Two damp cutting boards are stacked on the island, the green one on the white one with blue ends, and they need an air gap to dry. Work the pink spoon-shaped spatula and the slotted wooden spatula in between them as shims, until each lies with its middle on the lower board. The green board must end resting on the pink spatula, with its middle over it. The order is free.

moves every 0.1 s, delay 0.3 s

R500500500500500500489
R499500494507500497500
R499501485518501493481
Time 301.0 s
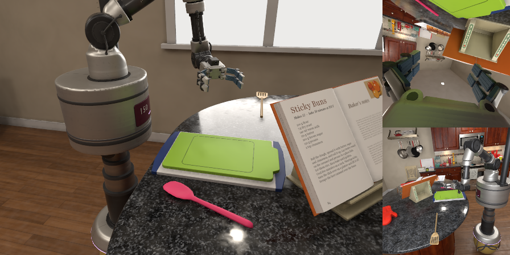C527 R528571472529513405595503530120e491482527

R498501479526503492500
R497501479529504494484
R498501482530504496500
R498502484530505498486
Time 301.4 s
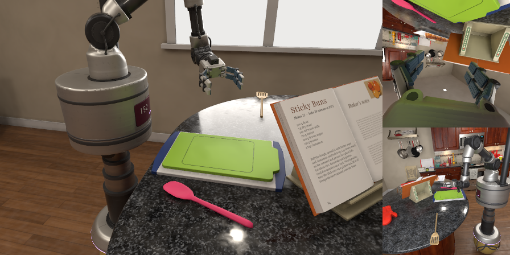C527 R527571468529527408596492528103e488477523

R497502483530507499500
R497502483529509501486
R498501484528510502500
R499500484527511503500
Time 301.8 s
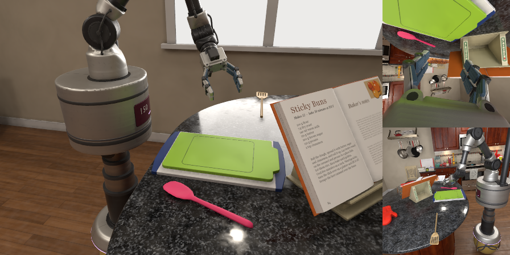C527 R526572461526561425596477514085e476460508

R499500481526513503487
R498500478524516504500
R497500474521519504472
R497501469516523502500
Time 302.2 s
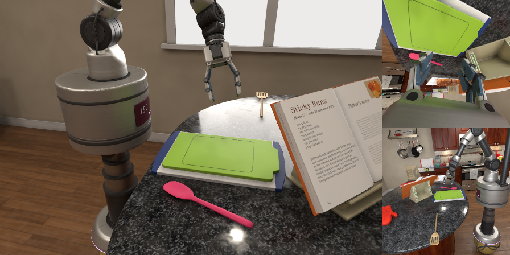C527 R525572454514586452597479490073e466453495

R496501465509525498469
R496500462502526491500
R496499463500524485472
R497499465502522481500
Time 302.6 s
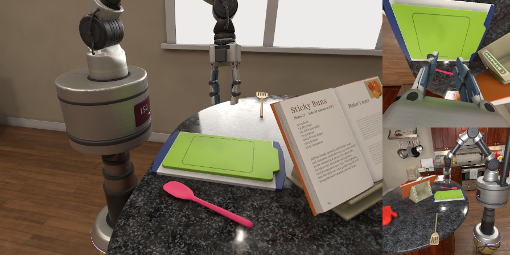C527 R524572441501597475590488457042e466455483

R498500468506520480480
R499500471511518481500
R498499472516517483500
R498499473520516485500
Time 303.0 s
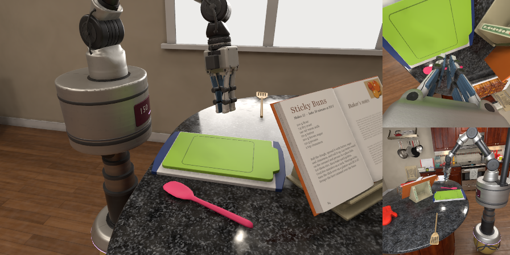C527 R523572426513596476566474430007e463456475

R499499474523515488500
R500500475525514492500
R500499480520511496500
R500500490511506498500
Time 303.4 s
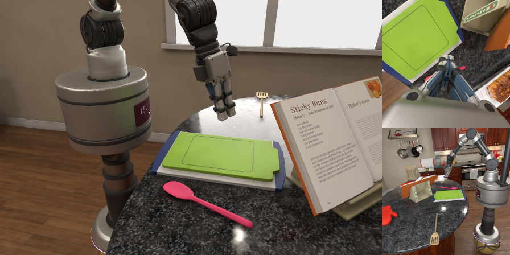C527 R522572415532595494540481411000e458457465

R500500499
hold
hold
hold
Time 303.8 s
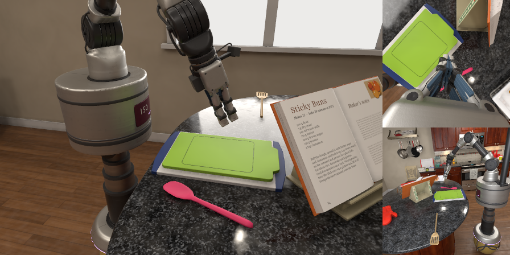C527 R522572408538592511528500404000e457464453

R500504500e500504500
R500510500e500510500
R500517500e500517500
R500523500e501521500
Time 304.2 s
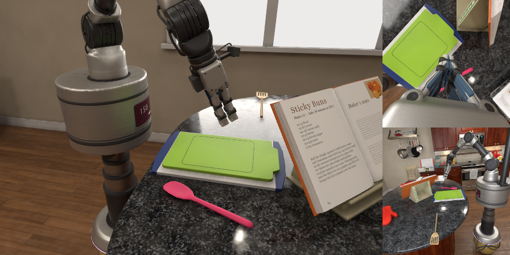C527 R522572408538592511528500404000e457464453

R500527500e501524499
R500526500e501524499
R500523500e500522500
R500520500e500521501
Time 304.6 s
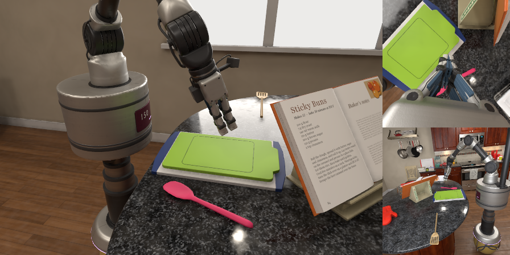C527 R522580408538592511528500404000e457470453

R500521500e500521500
R500522500e500521500
R500521500e500521500
R500521500e500521500
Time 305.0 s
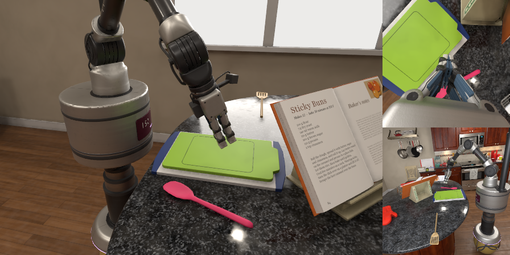C527 R522590408538592511528500404000e457480453

R500519500e500520501
R500518500e499520501
R500515500e498519502
R500510500e499514502
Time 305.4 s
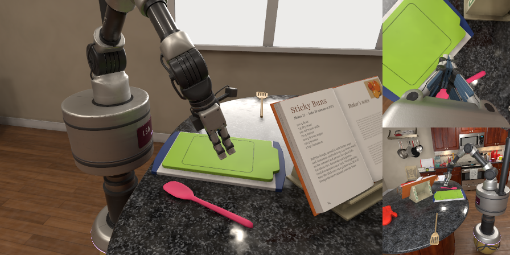C527 R522599408538592511528500404000e457489453

hold
hold
hold
hold
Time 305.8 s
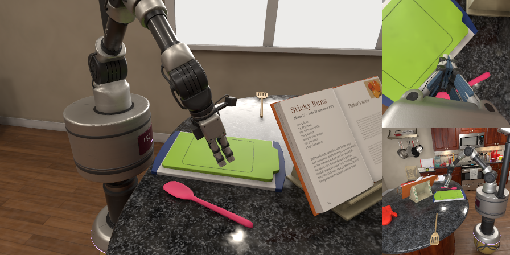C527 R522604408538592511528500404000e457496453

hold
R499512497502500495500
R498523494503500489500
R497527493503500489500
R498522495502500492500
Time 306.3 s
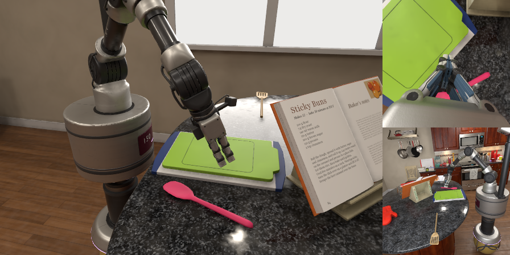C527 R522604408538592511528500404000e457496453

R500518499
R500514499
R500508499
R500506500500500500500
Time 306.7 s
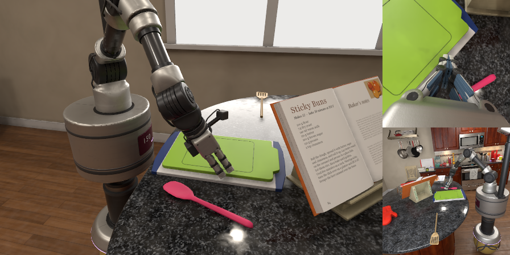C527 R521613406550586515528500404000e456502446

hold
hold
R501502509
R502498519
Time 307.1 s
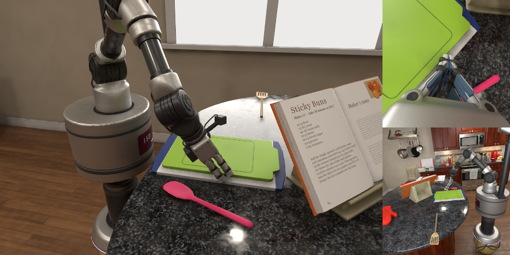C527 R521615406551585515528500404000e456503445

R504497532
R504498537
R504500539
R504502539
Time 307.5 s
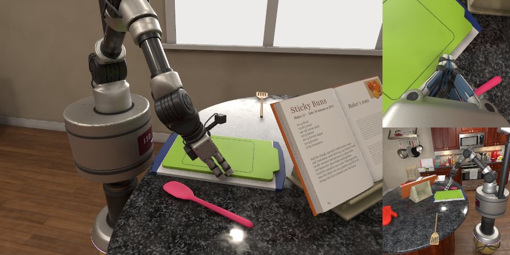C527 R521615409551585515528500404000e457501447

R504501539
R504502537
R505502531
R505501525
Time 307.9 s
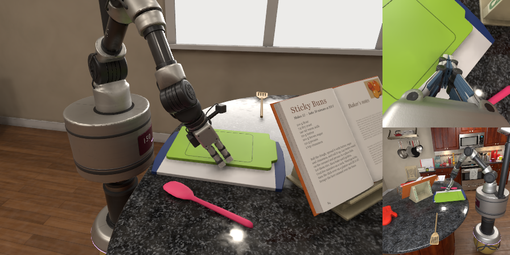C527 R523614424551585514528499404000e458496455

R504500514
hold
hold
R501489484501504503510
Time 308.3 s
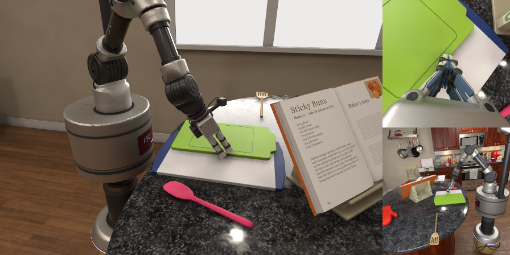C527 R525615438551585514528500404000e459493461

R503478468502508506515
R503476457503512508500
R502484457504514509517
R503490457503515510500
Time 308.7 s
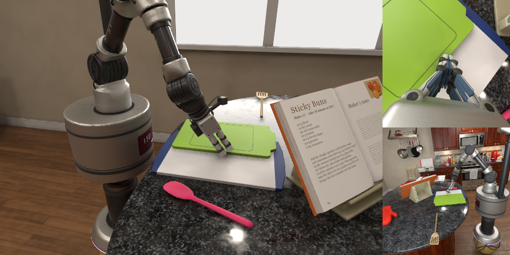C527 R525614437549586514526501404000e459492462

R503494457502515510508
R503497456502516510500
R503500457502516510511
R503501456501516509500
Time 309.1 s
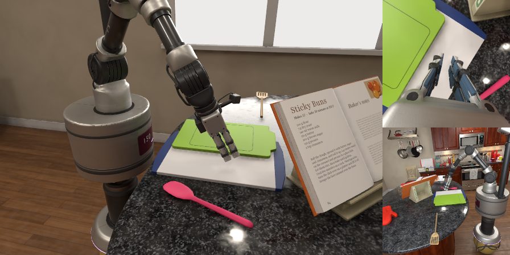C527 R526606420541591510508508401022e458494459

R503501456500516509510
R502502456500517509500
R503503458499517508506
R503506457499517508500
